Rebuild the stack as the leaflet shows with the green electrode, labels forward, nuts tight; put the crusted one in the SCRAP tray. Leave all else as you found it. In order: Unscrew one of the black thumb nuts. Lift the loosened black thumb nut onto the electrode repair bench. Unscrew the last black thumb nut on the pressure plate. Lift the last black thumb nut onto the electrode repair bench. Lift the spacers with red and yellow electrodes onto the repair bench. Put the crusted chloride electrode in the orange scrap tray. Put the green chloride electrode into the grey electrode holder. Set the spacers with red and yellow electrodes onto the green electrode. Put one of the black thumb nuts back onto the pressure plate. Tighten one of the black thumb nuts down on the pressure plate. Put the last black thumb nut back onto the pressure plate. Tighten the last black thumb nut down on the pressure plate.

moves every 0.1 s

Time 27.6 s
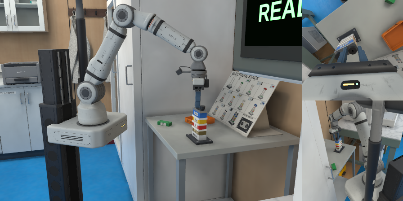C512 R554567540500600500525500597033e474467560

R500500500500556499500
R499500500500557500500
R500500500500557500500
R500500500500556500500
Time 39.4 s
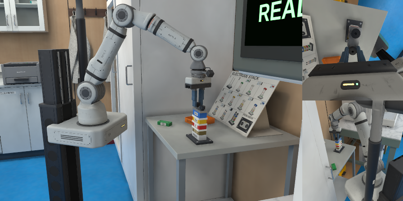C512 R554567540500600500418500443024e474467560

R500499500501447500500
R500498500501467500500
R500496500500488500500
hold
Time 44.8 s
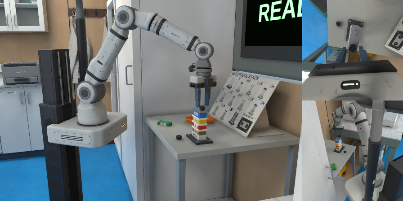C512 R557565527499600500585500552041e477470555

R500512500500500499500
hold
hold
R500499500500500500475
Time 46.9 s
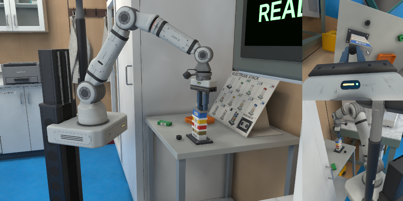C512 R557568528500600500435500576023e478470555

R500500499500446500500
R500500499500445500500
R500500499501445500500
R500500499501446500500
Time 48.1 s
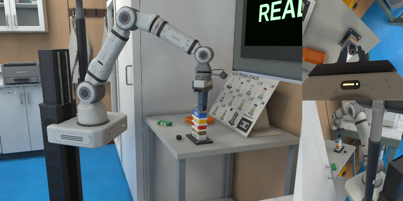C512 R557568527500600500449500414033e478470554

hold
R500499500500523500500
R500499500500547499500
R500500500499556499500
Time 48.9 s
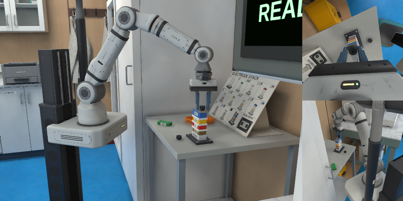C512 R557568527500600500401500513033e478470554

R500500501500556500500
R500499500500556500500
R499499500500556500500
R499500500500557500500
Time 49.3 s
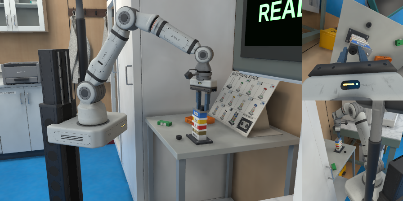C512 R557567527500600500443500582033e478470554

R500500500500557500500
R500500500499556500500
R500500500499556500500
R500500500500556500500
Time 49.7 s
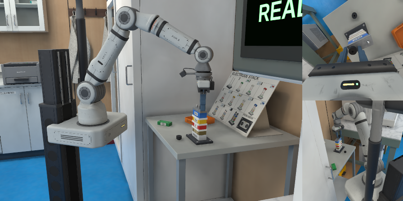C512 R557568527500600500523500597033e478470555

R500499500500556500500
R500500500500557500500
R500500500500557500500
R500500500500556500500
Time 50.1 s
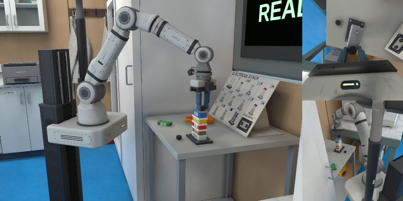C512 R557568527500600500588500548033e478470554

R500499500500556500500
R500499500499556500500
R500500500499557500500
R500500500499557499500
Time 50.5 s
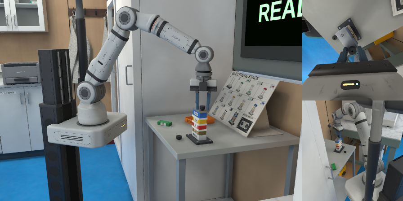C512 R557567527500600500595500468033e478470554

R500500500500556499500
R499499500500556500500
R499500500500556500500
R500500500499556500500
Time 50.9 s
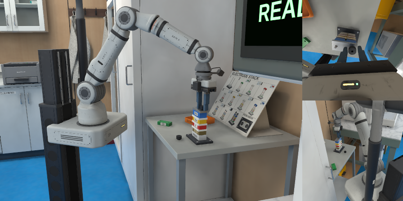C512 R557568527500600500540500408033e478470554

R500500500499553500483
R500500500500535500500
R500500500500515500500
hold
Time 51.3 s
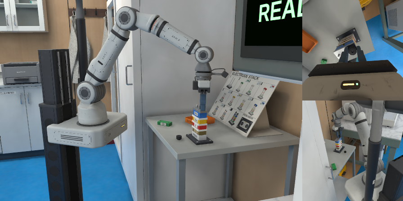C512 R557568527500600500488500401025e478470554

hold
hold
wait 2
R500499500500476500500
R500499500500453500500
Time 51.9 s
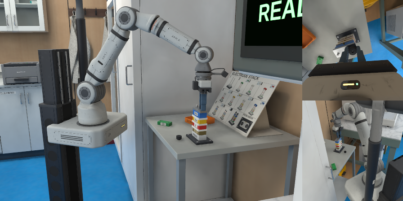C512 R557568527500600500511500401024e478470554

R500499500500444500500
R500499499501444500500
R500499499501443500500
R500499499501443500500
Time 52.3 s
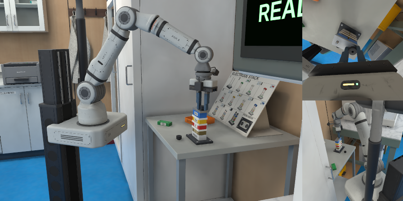C512 R557568528500600500581500442024e478470555

R500499499501443500500
R500499499501444500500
R500499499500444500500
R500499499500443501500
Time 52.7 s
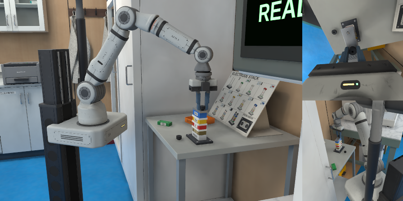C512 R557568528501600500598499521024e477470555

R500499499500443501500
R500499499500443501500
R500499499500444501500
R501499499500444501500
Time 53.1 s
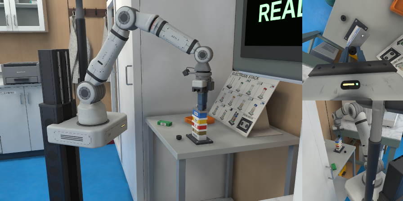C512 R557567527500600500550500587024e477470555

R501499499500443501500
R501499499500443500500
R501499499500443500500
R501499500500443500500
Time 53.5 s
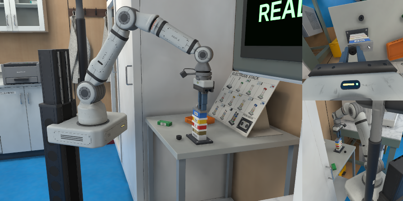C512 R557567527500600500469500595024e478470555

R501499500501444500500
R501499500501444500500
R501499500501443500500
R501499500501443500500
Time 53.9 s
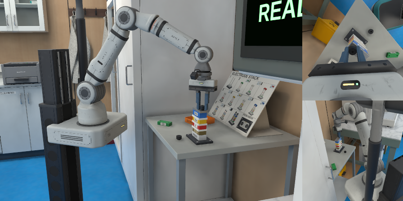C512 R557567527500600500409500540024e477470555

R500499500501443500500
R500499500500443501500
R500499500500444501500
R500499500500444501500
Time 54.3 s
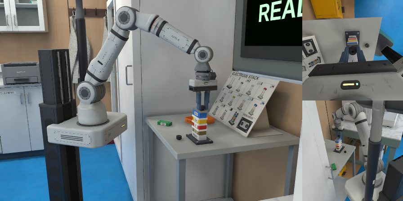C512 R557567527500600500409500460024e477470555

R500499500501443501500
R500499500501447501510
R500499500500467500508
R500500500500487500500
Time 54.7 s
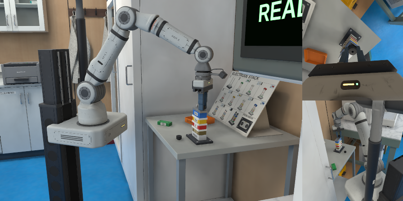C512 R557567527500600500448500414024e478470554

hold
hold
hold
hold
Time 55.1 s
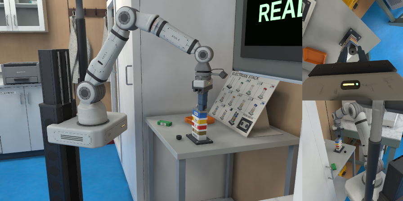C512 R557567527500600500449500414032e478470554

hold
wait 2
R500499500500524500500
R500499500500547500500
R500500500499556500500
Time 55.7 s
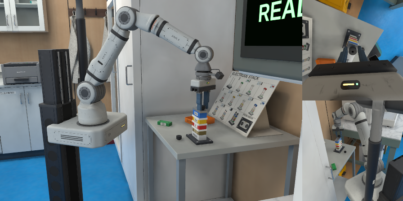C512 R557567527500600500417500444032e478470554

R500500500499556500500
R500500500500556500500
R499499500500556500500
R499500500500556500500
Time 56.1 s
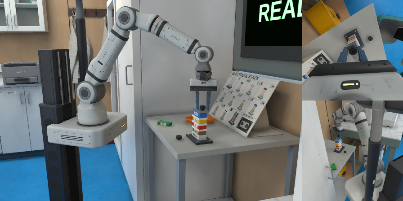C512 R557567527500600500403500523032e478470554

R500500500499556500500
R500500500499557500500
R500500500500557500500
R500499500500556500500
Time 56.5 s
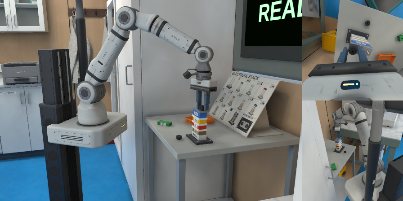C512 R557567527500600500452500588032e478470554

R500499500500556500500
R500500500500556500500
R500500500500557500500
R500500500499557500500
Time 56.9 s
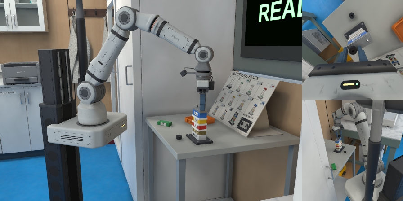C512 R557567527500600500533500594032e478470554

R500500500499556500500
R499500501500556500500
R499500500500557500500
R500499500500557500500
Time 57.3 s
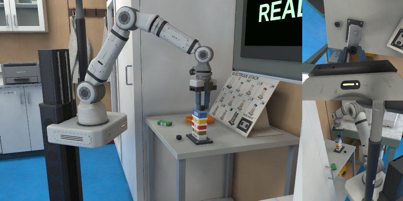C512 R557567527500600500592500539032e478470554

R500499500499556500500
R500500500499556499500
R500500500500556499500
R500500500500556500500
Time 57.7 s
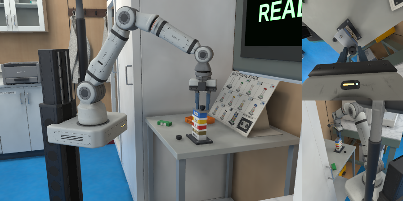C512 R557567527500600500591500458032e478470554

R500500500500557500500
R500500500499557500500
R499499500499556500500
R500499500500556500500
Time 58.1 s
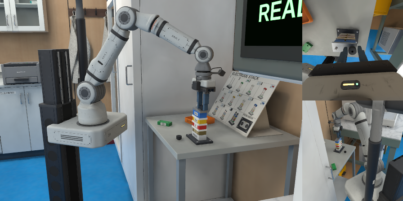C512 R557567527500600500530500405032e478470554

R500500500500553499483
R500500500500535500500
R500500500500514500500
R500500500
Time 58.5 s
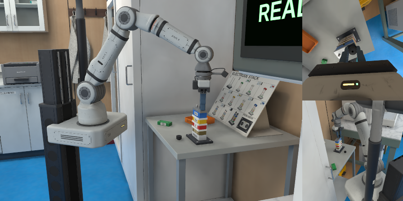C512 R557567527500600500488500401023e478470554

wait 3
R500500500500500500490
hold
hold
R500500500500477500500
R500500500500454500500
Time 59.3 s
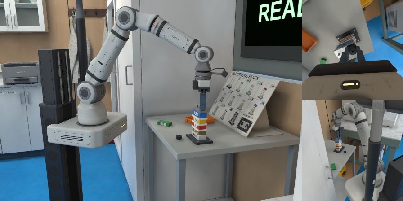C512 R557567527500600500501500400023e478470554

R500500500500444500500
R500500499500443500500
R500500499500443500500
R500500499500444500500
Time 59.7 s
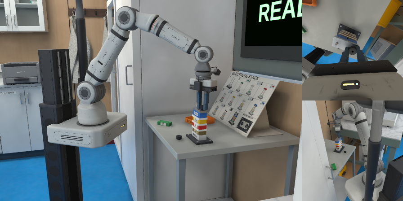C512 R557567527500600500575500433023e477470555

R500500499501444500500
R500500499501443500500
R500500499500443500500
R500500499500443500500
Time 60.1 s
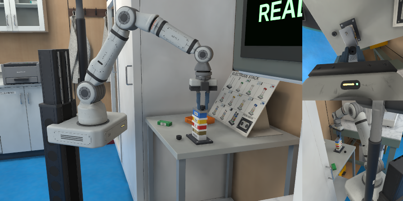C512 R557567527500600500599500511023e477470554

R500500499500443500500
R500500499500444500500
R500500499500444500500
R500500499500443501500
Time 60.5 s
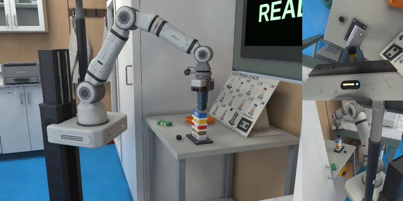C512 R557567527501600500559500581023e477470555

R500500499500443501500
R501500499500443500500
R501500500500443500500
R501500500501444500500
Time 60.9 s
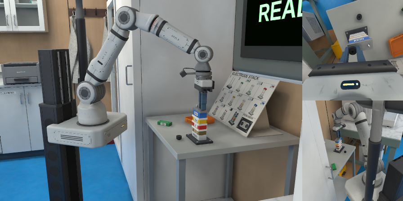C512 R557567527500600500479500598023e477470555

R501500500501444500500
R500500500500443500500
R500500500500443501500
R500500500500443501500
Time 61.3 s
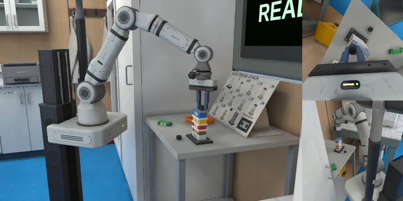C512 R557567527500600500413500550023e477470555

R500500500500443501500
R500500500501443501500
R500500500501444501500
R500500500500444501500
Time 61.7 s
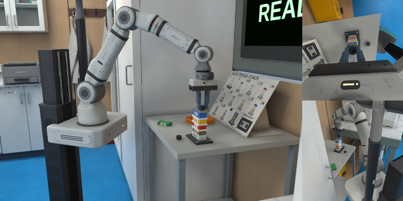C512 R557567527500600500405500469023e477470554

R500500500500443500500
R500500500500447500510
R500500500500467500500
R500500500500488500500
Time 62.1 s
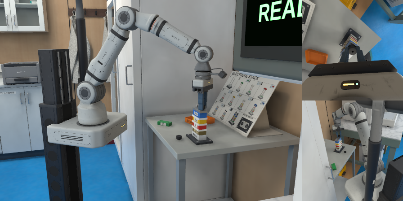C512 R557567527500600500447500415023e477470555

R500500500500498500500
hold
hold
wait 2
R500500500500523500500
